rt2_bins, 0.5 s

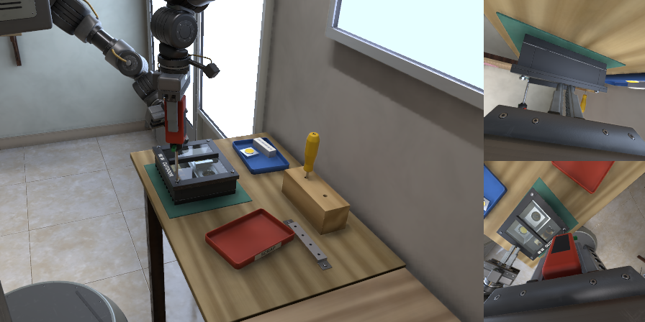R 321 -299 226, 0 0 -100, -76 -64 0, 42. L 454 -149 75, -9 -89 -45, 99 -10 0, 7. Base. Camera -219 -1026 658, 63 59 -50, 71 -70 6

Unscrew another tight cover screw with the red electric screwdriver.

0 160 147 145 128 128 128 182 128 128 128 128 128 128 236 128 128 128
